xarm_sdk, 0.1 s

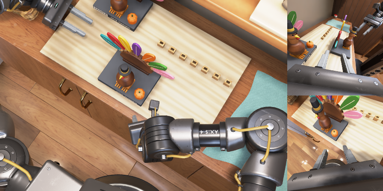R 381 116 125, 39 42 -82, 73 -69 0, 50. L 518 434 129, 14 -91 -39, -99 -16 4, 38. Camera 145 -20 1278, 24 15 -96, 56 -83 1
right.set_servo_cartesian([380.5, 116.2, 125.3, -179.9, -35.0, 46.6])
right.set_gripper_position(384)
left.set_servo_cartesian([518.0, 434.3, 128.9, 174.2, -67.2, -75.2])
left.set_gripper_position(296)

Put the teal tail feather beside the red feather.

right.set_servo_cartesian([380.4, 116.2, 125.4, -179.9, -35.0, 46.5])
left.set_servo_cartesian([502.6, 444.7, 130.6, 174.2, -59.9, -69.2])
left.set_gripper_position(355)
